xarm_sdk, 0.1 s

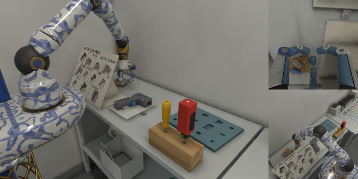R 552 128 865, -1 1 -100, -89 46 1, 20, tips 0 -18 133, 16 9 133, -15 9 133. Base. Camera -73 -743 1303, 57 71 -42, 77 -64 -5
arm.set_servo_cartesian([551.9, 127.6, 865.3, 179.3, 0.0, -117.4])
arm.set_gripper_position(121)
arm.move_thumb(0.0, -18.2, 132.6)
arm.move_index(15.9, 9.2, 132.9)
arm.move_middle(-15.4, 9.0, 132.9)
base.move(0.0, 0.0, 0.0)

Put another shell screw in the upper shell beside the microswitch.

arm.set_servo_cartesian([564.6, 179.2, 862.0, 179.5, 0.3, -117.4])
arm.set_gripper_position(123)
arm.move_thumb(0.0, -18.1, 132.6)
arm.move_index(16.2, 9.5, 132.3)
arm.move_middle(-15.3, 9.0, 133.0)
base.move(0.0, 0.2, 0.0)
